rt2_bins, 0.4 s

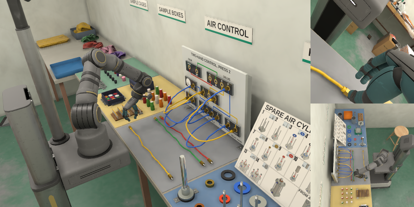R 316 237 72, 0 -1 -100, -100 7 0, 22, tips 13 22 104, 18 57 105, 4 57 105. Base. Camera -86 -1079 881, 34 81 -48, 89 -44 -12

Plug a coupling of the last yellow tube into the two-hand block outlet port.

0 125 131 125 127 129 130 186 128 128 128 128 128 128 128 128 128 128 128 128
